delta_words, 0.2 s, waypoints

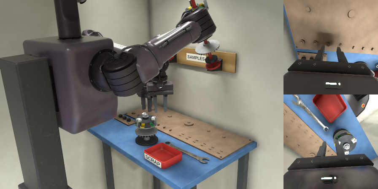R 60 451 1155, -1 100 0, -100 -1 -4, 30. L -1 549 1426, 0 100 0, 61 0 -79, 40. Base. Camera 1472, -2 31 95, 100 5 0

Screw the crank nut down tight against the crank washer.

R right 46 down 8 near 25 ccw 5 open 30 L right 1 down 1 B500500500
